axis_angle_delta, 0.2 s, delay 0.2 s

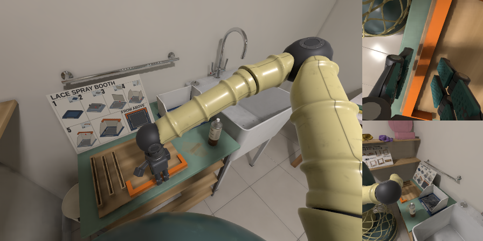R 394 112 52, 1 0 -100, 81 58 1, 40. Base. Camera 133 6 599, 73 5 -68, 7 -100 0

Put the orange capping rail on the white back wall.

position: 0.0 0.1 -1.3; rotation: 0.40 0.67 -0.62 0.1
base: 0.0 0.0 0.0
